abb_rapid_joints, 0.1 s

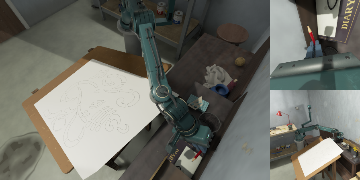R joints -5 71 39 -34 38 70, 725 195 903, 37 48 -80, -47 -65 -60, 6. Camera 819 -18 1478, -53 0 -85, 8 100 -5
MoveAbsJ [-5.0,70.7,39.3,-34.1,37.8,70.4], vmax, fine, tool0;
g_MoveTo 5.8;

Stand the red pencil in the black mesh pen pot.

MoveAbsJ [-5.8,66.8,42.4,-27.3,37.1,59.8], vmax, fine, tool0;
g_MoveTo 5.3;
